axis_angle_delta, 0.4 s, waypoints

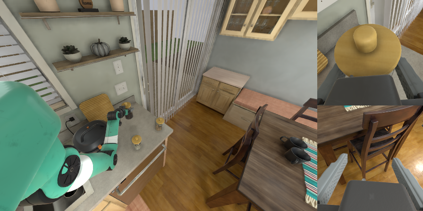R 535 -199 267, 84 0 -54, 0 -100 0, 80. L 103 751 266, 23 81 -54, 96 -28 0, 70. Base. Head 78 42. Camera 217 82 868, 16 73 -67, 98 -21 0

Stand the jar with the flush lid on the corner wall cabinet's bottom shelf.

right position: 0.0 0.0 1.0; rotation: 0.03 1.00 0.05 0.1
left position: 0.0 0.0 1.1; gripper: 6.0
